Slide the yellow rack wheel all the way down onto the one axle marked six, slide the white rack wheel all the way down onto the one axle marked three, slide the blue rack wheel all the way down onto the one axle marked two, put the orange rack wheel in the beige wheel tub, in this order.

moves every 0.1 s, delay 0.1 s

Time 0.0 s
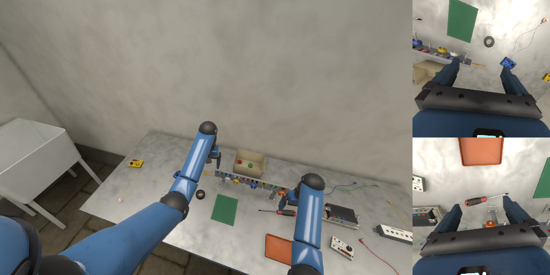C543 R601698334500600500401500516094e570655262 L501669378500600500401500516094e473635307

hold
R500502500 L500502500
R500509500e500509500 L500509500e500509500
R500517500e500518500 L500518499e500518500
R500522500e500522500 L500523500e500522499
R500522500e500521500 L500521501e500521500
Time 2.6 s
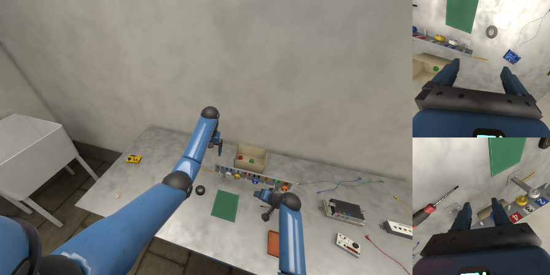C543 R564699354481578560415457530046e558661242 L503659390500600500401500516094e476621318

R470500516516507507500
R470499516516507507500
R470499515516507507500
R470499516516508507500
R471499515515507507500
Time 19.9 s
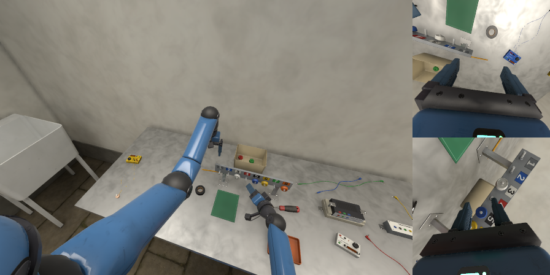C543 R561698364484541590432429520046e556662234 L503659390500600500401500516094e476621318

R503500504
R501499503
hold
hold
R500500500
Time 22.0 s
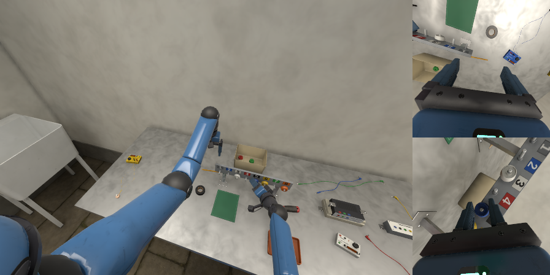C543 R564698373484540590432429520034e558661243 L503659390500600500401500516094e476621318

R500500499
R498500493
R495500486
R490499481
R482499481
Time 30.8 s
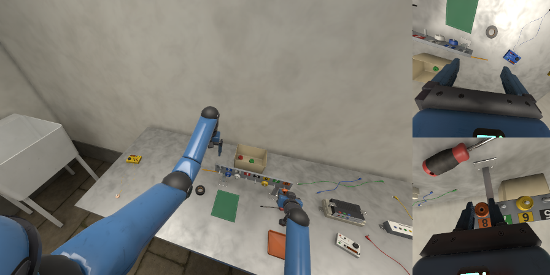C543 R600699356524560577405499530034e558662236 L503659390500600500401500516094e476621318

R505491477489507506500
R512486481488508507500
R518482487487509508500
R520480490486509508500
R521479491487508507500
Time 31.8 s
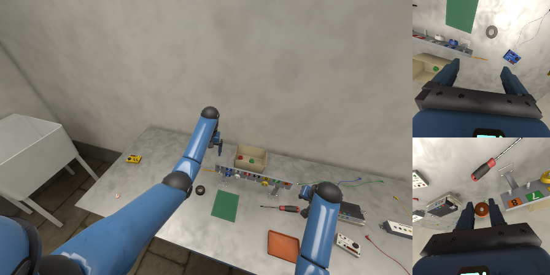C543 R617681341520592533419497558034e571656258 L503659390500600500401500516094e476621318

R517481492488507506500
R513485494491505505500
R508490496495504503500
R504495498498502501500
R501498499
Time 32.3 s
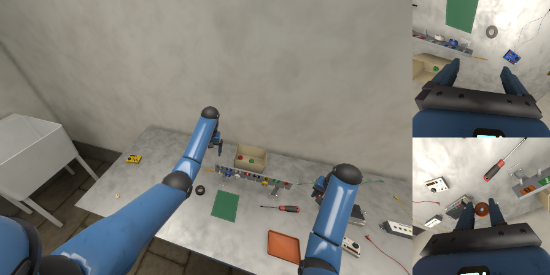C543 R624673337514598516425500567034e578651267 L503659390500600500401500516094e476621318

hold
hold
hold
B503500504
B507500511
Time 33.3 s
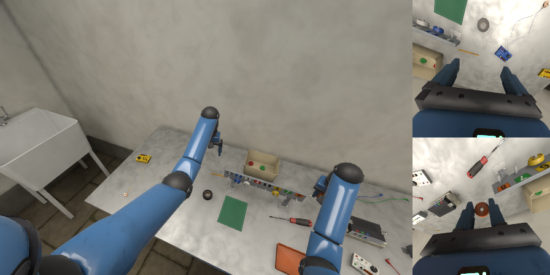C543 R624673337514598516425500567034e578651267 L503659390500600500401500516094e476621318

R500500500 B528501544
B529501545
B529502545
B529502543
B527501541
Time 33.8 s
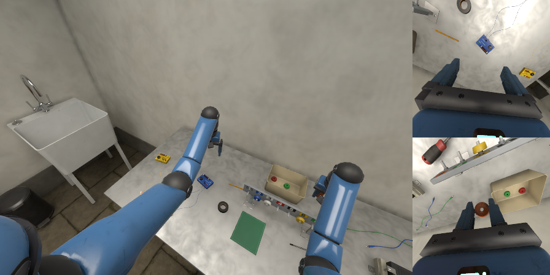C543 R625673337514598515425500567034e578651267 L503659390500600500401500516094e476621318

B524500537
L500499499 B520501532
B517501525
B512500518
B507500511
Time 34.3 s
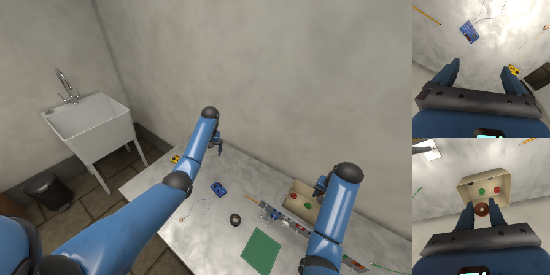C543 R625673337514598515425501567034e579651266 L503660390500600500401500516094e476621317

hold
hold
R501507502500500501500
R502517507499500502500
R503529513497499502500
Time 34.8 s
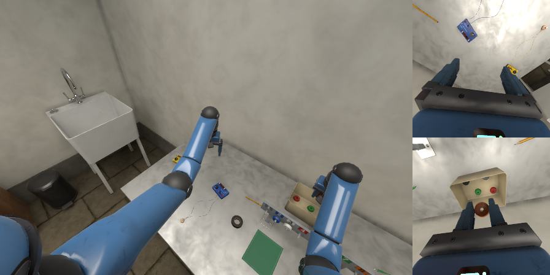C543 R625677339513598514425500567034e579650268 L503659391500600500401500516094e476621319

R504538518496498503500
R505543520497499503500
R504544519497499503500
R503543515498499503500
R503541512499499502500
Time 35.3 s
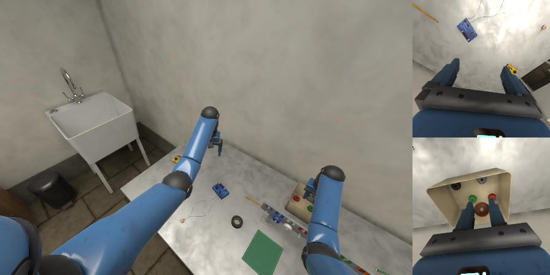C543 R627700348506600507424500565034e583645275 L503659390500600500401500516094e476621318

R502541508
R501540504
R500533502
R500524500
R500517500
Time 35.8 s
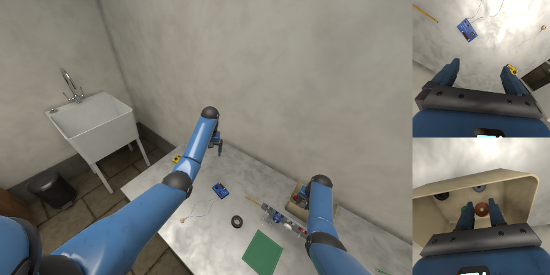C543 R628720351505600507424500565034e585640280 L503659390500600500401500516094e476621318

R500513500
R500506500
R500501500
hold
hold
hold
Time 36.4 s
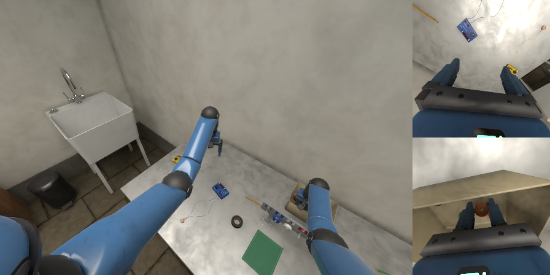C543 R628724351506600507424500565034e586639282 L503659390500600500401500516094e476621318

hold
hold
R499499500
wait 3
R500500500500500500510
R500500500500500500509
R500499500
hold
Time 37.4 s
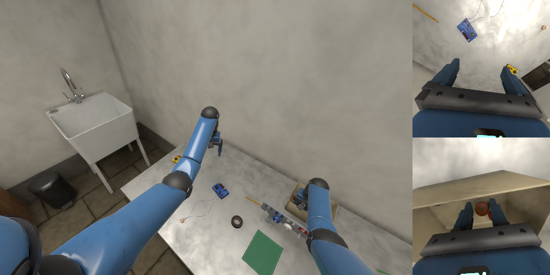C543 R628724351506600507424500565044e586639282 L503659390500600500401500516094e476621318

R500495500
R500488500
R500478500
R500470500
R499462499
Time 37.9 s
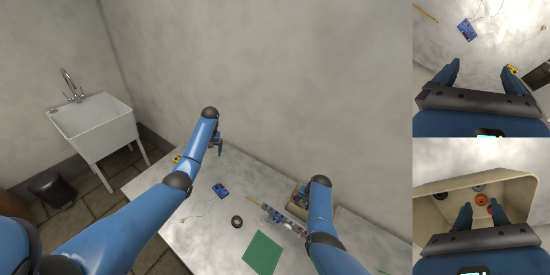C543 R628715351506600507424500565043e585642279 L503659390500600500401500516094e476621318

R499455500
R500453500
R500454500
R500461499
R500473500
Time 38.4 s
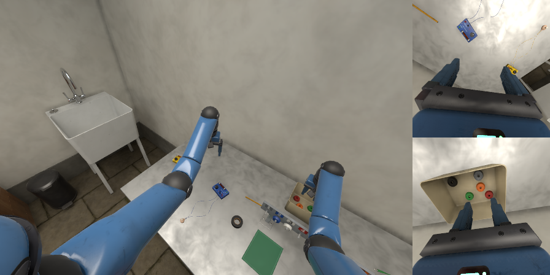C543 R628690351506600508424500565043e584642278 L503659390500600500401500516094e476621318

R500485500
R500494500
hold
hold
hold
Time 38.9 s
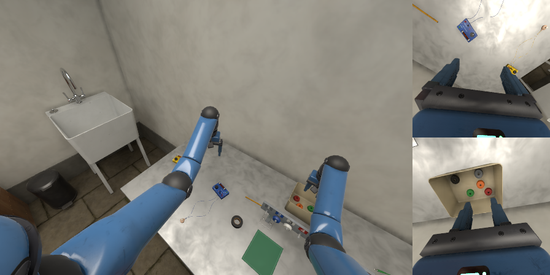C543 R628686351506600507424500565043e584642279 L503659390500600500401500516094e476621318

hold
hold
hold
hold
hold
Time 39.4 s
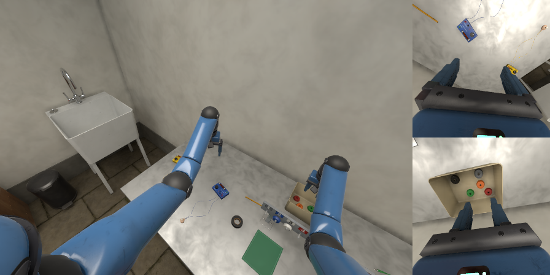C543 R628686351506600507424500565043e585642279 L503659390500600500401500516094e476621318

done
